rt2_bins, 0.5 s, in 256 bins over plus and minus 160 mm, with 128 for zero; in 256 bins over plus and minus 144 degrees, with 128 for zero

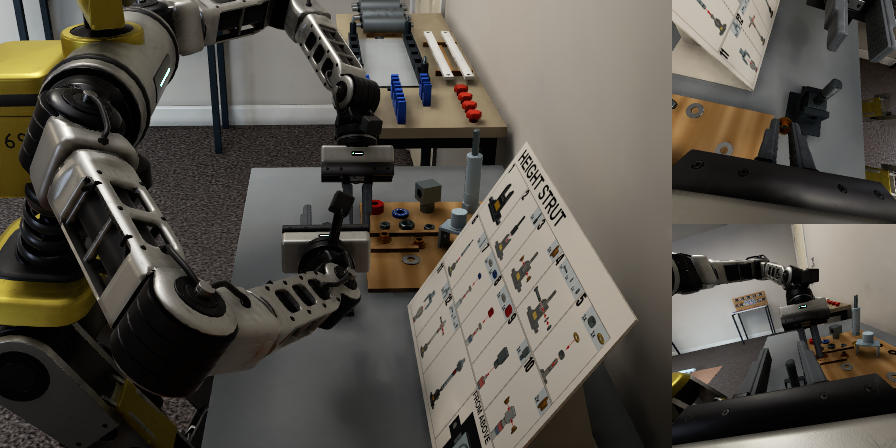R 321 -37 162, 0 100 0, 100 0 0, 37. L 372 56 95, -1 -64 -77, -100 1 1, 15. Base. Camera 308 -1038 669, 3 89 -46, 100 -3 0

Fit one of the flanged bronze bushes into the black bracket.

0 128 132 130 128 128 128 169 99 108 168 96 128 128 255 128 128 128
